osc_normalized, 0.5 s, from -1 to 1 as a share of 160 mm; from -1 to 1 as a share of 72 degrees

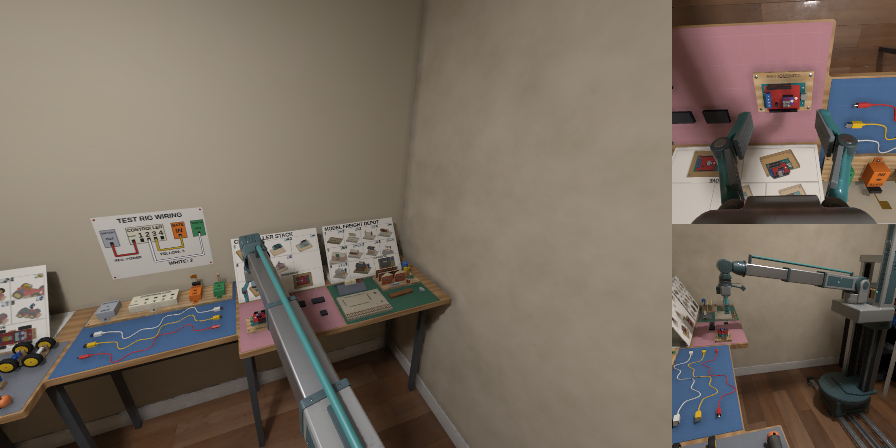R 951 128 963, 0 -1 -100, 1 100 -1, 70. Base. Camera 42 138 1623, 87 -32 -38, -34 -94 0

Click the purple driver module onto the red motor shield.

[-0.006, 0.003, 0.015, 0.000, 0.000, 0.000, -0.46, 0.000, 0.000, 0.000]
